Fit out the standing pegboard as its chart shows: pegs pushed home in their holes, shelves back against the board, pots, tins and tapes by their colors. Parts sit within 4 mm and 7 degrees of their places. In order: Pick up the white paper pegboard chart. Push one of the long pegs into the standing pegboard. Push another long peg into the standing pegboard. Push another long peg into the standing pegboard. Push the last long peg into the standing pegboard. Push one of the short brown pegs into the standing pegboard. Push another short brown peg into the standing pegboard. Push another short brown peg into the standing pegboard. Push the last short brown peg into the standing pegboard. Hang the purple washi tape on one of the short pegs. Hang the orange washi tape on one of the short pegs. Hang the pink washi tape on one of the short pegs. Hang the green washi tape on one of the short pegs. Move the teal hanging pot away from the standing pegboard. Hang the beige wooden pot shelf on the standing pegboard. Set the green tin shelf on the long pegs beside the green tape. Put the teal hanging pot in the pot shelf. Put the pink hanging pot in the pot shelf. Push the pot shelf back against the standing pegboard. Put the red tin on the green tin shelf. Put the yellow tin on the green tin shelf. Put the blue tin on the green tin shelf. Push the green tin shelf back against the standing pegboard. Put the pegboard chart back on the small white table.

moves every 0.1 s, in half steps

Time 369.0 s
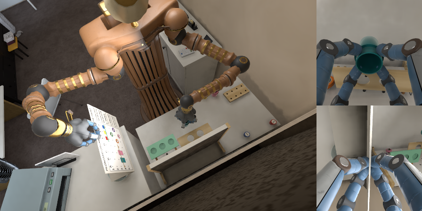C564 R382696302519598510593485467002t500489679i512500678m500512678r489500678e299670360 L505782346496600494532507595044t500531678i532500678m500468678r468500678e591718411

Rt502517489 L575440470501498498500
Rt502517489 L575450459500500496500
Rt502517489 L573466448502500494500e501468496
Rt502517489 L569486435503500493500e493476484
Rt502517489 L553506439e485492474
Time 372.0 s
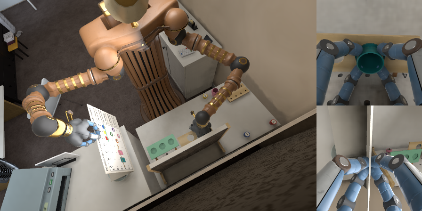C564 R382696302519598510593485467002t500490678i512500678m500512678r489500678e299670360 L528794326502600496532503595044t500533679i531501678m499470677r468501679e591719411

Rt502517489
Rt502517489
Rt502517489
Rt502517489 Lt500496498i494500497m500506497r507501497
Rt502517489 Lt500499499i498500499m500502499r502500499
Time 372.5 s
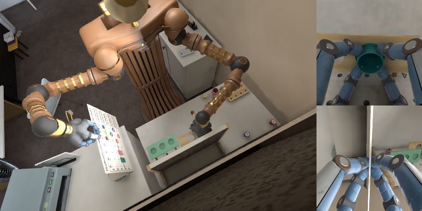C564 R382696302519598510593485467002t500490678i512500678m500512678r489500678e299670360 L528794326502600496532503595044t500534679i531501678m499470677r468501679e591719411

Rt502517489r520507487 Lt500501500i501500500m500499500r499500500
Rt502517489 Lt500501500i501500500m500499500r499500500
Rt502517489 Lt500502500i502500500m500498500r498500500
Rt502517489 Lt500503500i502500500m500498500r498500500
Rt502517489 Lt500506500i506500500m500494500r494500500
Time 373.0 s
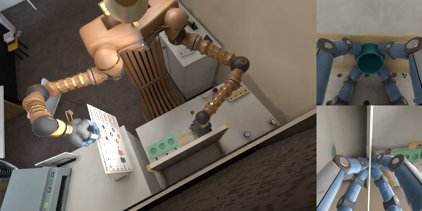C564 R382696302519598510593485467002t500490678i512500678m500512678r489500678e299670360 L528794326502600496532503595050t500537679i534501678m499467678r465500679e591719411

Rt502517489 Lt500504500m500494501
Rt502517489 Li505500501
Rt502517489 Lm501497501
Rt502517489
Rt502517489 Li501499500
Rt502517489 L499496502m500499500
Rt502517489 L498480504
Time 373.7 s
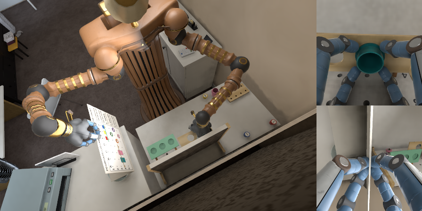C564 R382696302519598510593485467002t500490678i512500678m500512678r489500678e299670360 L528794326502600496532503595059t500540679i540500679m500461679r460500679e591719411

Rt502517489 L500462504
Rt502517489 L501452507e502474496
Rt502517489 L504452512m500499500e506472502
Rt502517489 L514468534502490501500e514484519
Rt502517489 L527488556504478502500e525498540
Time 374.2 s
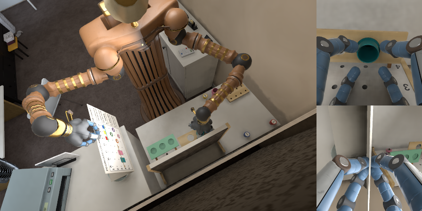C564 R382697302519598510593485467002t500490678i512500678m500512678r489500678e299670360 L529784329502600496529503596060t500540679i540500679m500460679r460500679e593713413

Rt502517489 L536504577506470502500e534508561
Rt502517489 L542512588506466502500t500501500i501500500m500499500r499500500
Rt502517489 L545520592504464502500
Rt502517489 L543524591504464502500
Rt502517489 L541526590506466502500e528518587
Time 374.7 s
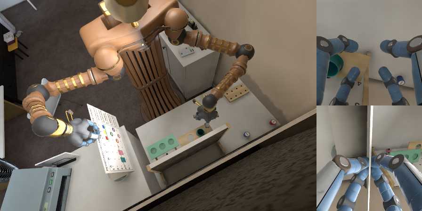C564 R382696302519598510593485467002t500490678i512500678m500512678r489500678e299670360 L540787352501600500498500600062t500541679i541500679m500459679r459500679e603718435

Rt502517489 L541526590504466502500i501500500
Rt502517489 L541528590504466502500
Rt502517489 L539530589504466501500
Rt502517489 L541530590504466501500e509516596
Rt502517489 L541528590502466501500t500501500m500499500r499500500
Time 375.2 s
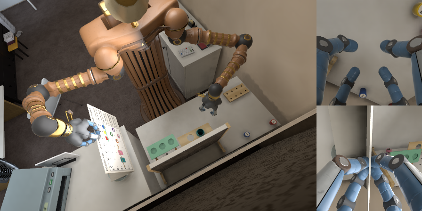C564 R382696302519598510593485467002t500490678i512500678m500512678r489500678e299670360 L551795376499600502465498594062t500541679i542500679m500459679r459500679e608724463

Rt502517489 L539528589502466501500
Rt502517489 L539530589502464501500
Rt502517489 L539530591501464498500
Rt502517489 L539528591501464498500i501500500e479512610
Rt502517489 L539528591501464498500e473508610
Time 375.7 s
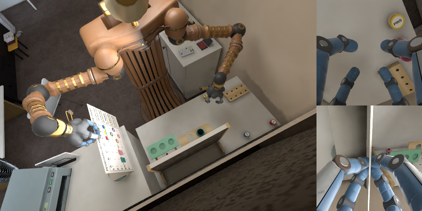C564 R382696302519598510593485467002t500490678i512500678m500512678r489500678e299670360 L562804400498600502436498577064t500542679i542500679m500458679r458500679e604729495

Rt502517489 L537528590501464498500e466508611
Rt502517489 L534528591499462497500e457510612
Rt502517489 L534530587499462497500
Rt502517489 L525528566499466497500
Rt502517489 L517524544499474497500
